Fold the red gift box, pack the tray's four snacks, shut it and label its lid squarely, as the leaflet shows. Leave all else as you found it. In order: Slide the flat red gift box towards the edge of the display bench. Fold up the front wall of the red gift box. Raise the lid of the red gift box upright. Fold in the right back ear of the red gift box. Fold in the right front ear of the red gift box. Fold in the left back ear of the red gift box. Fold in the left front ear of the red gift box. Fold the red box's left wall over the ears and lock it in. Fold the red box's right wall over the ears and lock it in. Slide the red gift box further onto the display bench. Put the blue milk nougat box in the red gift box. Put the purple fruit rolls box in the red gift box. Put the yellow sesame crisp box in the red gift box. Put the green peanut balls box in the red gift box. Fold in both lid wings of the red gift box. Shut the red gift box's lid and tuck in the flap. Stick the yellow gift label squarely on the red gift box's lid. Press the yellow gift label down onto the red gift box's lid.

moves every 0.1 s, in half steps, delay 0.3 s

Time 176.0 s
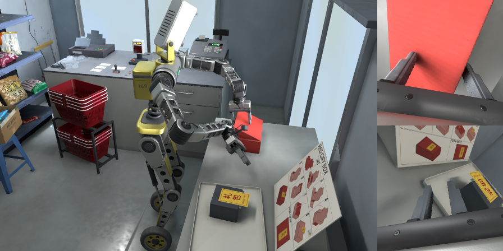C529 R567704534535534413450428452026e494664539 L573705631516599496405517525079e550650704

R480514424480538550500 L492520502502500508500
R481512442485532543500 L495520503
R486508459490524531500 L497520502502498503500
R493504476493514520500 L497518502
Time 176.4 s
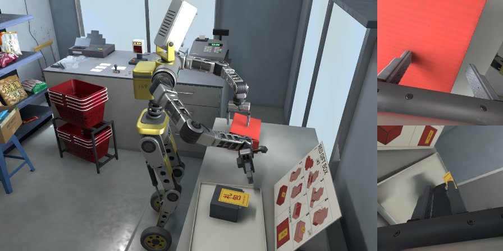C529 R565707510493518402476404484026e505668546 L569708632502600499403502526094e549652702

hold
L499496503501500502500
L503476501
L517460502497500499494
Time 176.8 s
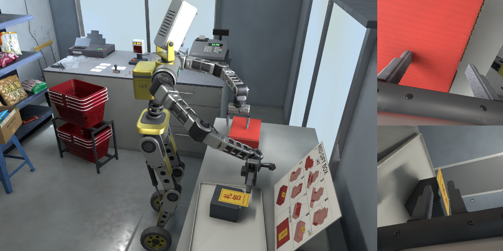C529 R561709500470506405498400494026e514672555 L568711632501600500403501525094e549654702

R500502500 L536454507489502497500
L561456519480502493478e508482543
L587464529469502490500e509488564
L599470534464504488467
